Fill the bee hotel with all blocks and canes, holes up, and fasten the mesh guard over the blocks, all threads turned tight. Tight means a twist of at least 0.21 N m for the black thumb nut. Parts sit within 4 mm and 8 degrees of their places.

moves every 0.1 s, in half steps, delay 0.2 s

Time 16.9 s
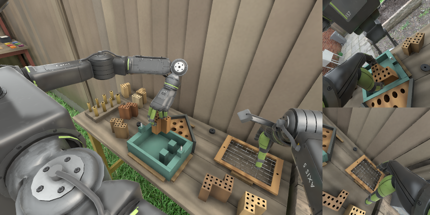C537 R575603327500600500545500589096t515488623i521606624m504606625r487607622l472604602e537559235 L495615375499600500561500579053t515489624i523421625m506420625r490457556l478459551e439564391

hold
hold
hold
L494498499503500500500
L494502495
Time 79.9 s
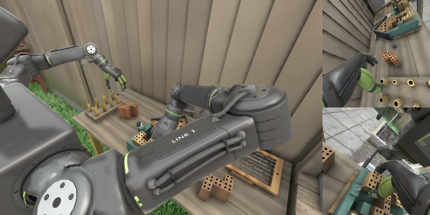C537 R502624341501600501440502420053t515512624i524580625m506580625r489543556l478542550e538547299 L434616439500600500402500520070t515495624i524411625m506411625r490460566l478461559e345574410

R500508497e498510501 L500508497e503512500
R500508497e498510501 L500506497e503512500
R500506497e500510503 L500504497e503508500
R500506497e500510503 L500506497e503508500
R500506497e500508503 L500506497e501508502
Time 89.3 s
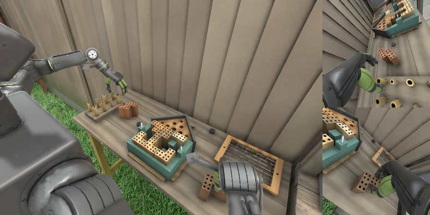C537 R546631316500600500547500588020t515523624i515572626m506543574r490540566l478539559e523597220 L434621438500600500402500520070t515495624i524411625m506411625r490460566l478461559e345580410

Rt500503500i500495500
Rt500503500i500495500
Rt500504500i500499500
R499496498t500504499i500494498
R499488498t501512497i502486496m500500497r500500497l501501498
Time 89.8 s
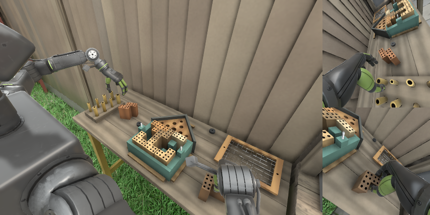C537 R546632316500600500547500588015t515526624i515567626m506543574r490540566l478539559e523597220 L434621439500600500402500520070t515495624i524411625m506411625r490460566l478461559e345580410

R497474500t502519494i503479493
R497450502t502521494i503479493m500500497r500500497l501501497
R495428506i503479493m500500497r500500497
R480410520500502500500t501521494m500500497r500500497l500500498
R462402536500506500500m500500497r500500497l500500498
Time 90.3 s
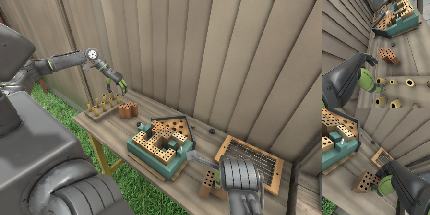C537 R546622317500600500547500588013t515527624i515565625m506544571r490540563l479540556e525595222 L434621438500600500402500520070t515495624i524411625m506411625r490460566l478461559e345580410

R444410552500508500500m500500497r500500497l500500498
R431424561501508502500
R424434569501508502500t503521493m500500497r500501497l500501498e525354571
R419442572500510500500e514358586
R416452575501508502500m500500497l500501498e496366602
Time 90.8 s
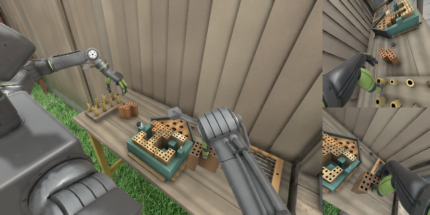C537 R530600331500600500553500585013t515527624i516565625m506544566r490540559l479540554e536562236 L434621439500600500402500520070t515495624i524411625m506411625r490460566l478461559e345580410

R417460576501508502500e483376608
R419480575501508502500m500501498r500501499l500501499e474398616
R423506570503508500500e472422616
R448542544e486464588
R479564516r499501499e503502555
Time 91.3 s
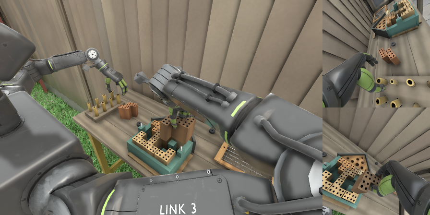C537 R508595352500600500560500580013t516527624i516565625m506545563r490542557l478542551e532530266 L434621439500600500402500520070t515495624i524411625m506411625r490460566l478461559e345580410

R499554498501500502500
R502530493
R501510494
hold
R499498498
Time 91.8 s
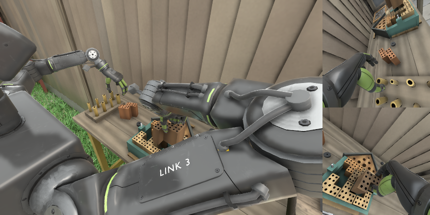C537 R505606354499600500560500580013t516527624i516565625m506545563r490542556l478542551e533531274 L434621439500600500402500520070t515495624i524411625m506411625r490460566l478461559e345580410

hold
hold
hold
hold
R500496497
R502496496
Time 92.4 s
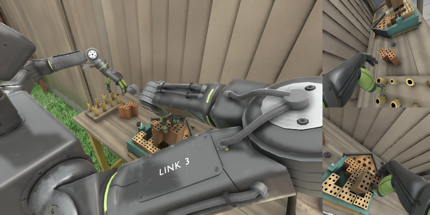C537 R505606354499600500560500580013t516527624i516565625m506545563r490542556l478542551e533531274 L434621439500600500402500520070t515495624i524411625m506411625r490460566l478461559e345580410

hold
hold
hold
R499498496500500497500
R498500494501502494500
R496502495
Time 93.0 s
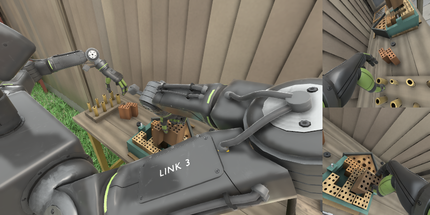C537 R505606354499600500560500580013t516527624i516565625m506545563r490542556l478542551e533531274 L434621439500600500402500520070t515495624i524411625m506411625r490460566l478461559e345580410

R496506495
R499510496
R500510497
R500508497
R500508497
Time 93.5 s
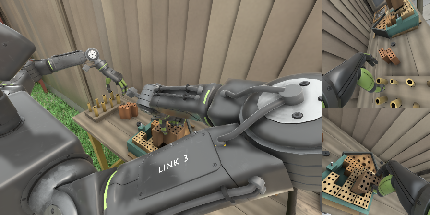C537 R505608353502600501561498579013t516527624i516565625m506545563r490542556l478542551e532531276 L434621439500600500402500520070t515495624i524411625m506411625r490460566l478461559e345580410

R500508497
R499508498
R499508498
R499510496
R499510496
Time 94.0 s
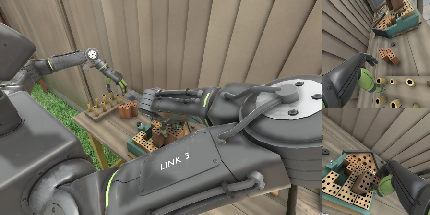C537 R505611354502600501561498579013t516527624i516565625m506545563r490542556l478542551e533532278 L434621439500600500402500520070t515495624i524411625m506411625r490460566l478461559e345580410

R500508497
R500508497
R500508497
R500508497
R500510497
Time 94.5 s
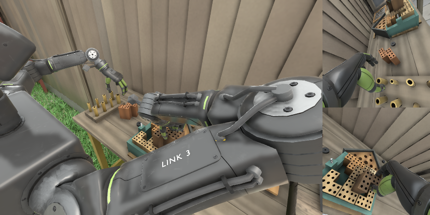C537 R505615353502600501561499579013t516527624i516565625m506545563r490542556l478542551e534534279 L434621439500600500402500520070t515495624i524411625m506411625r490460566l478461559e345580410

R500510497
R499506498
hold
hold
hold
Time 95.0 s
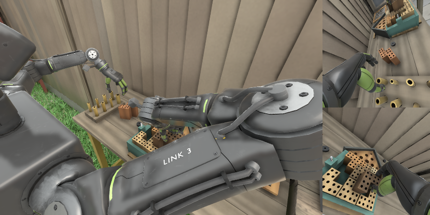C537 R505617353501600501561499579013t516527624i516565625m506545563r490542556l478542551e534535281 L434621439500600500402500520070t515495624i524411625m506411625r490460566l478461559e345580410

R500516497
R502536496500500497500
R502542496
R500536497
R499530496
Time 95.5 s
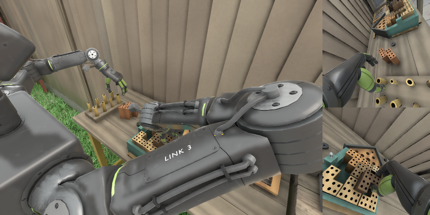C537 R505625353503600501561498579013t516527624i516565625m506545563r490542556l478542551e536538285 L434621439500600500402500520070t515495624i524411625m506411625r490460566l478461559e345580410

R499522496
R500510497
R500502497
hold
hold
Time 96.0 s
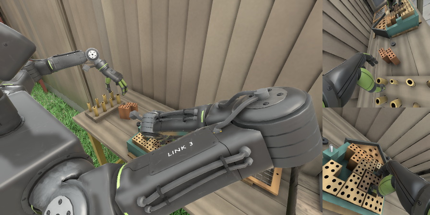C537 R505629353503600501561498579013t516527624i516565625m506545563r490542556l478542551e537541288 L434621439500600500402500520070t515495624i524411625m506411625r490460566l478461559e345580410

R500500497t502516496i502484495
Rt500505499i500495499
R500496497t500499500i500501500
R500492497t500497500i500503500
R500476497t500495500i500505500e498492487
R500460497t500493500i500508500m500499505r500500503l501498503e493482478
R499458498t500496500i500506500m500498507r500499504l500499502e492478479
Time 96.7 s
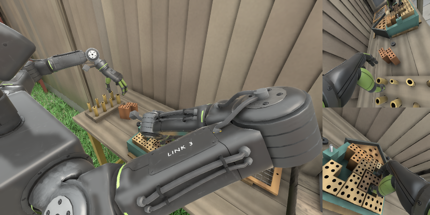C537 R505628353503600501561498579017t515524624i516568626m506545563r490542556l478542551e537540287 L434621439500600500402500520070t515495624i524411625m506411625r490460566l478461559e345580410

R499464498i500503500m500499509r500498507l501498505
R502478499m500500506r500500504l500499503
R502492499m500501504r500500504
Rr500500502l500500502
Rr500500502
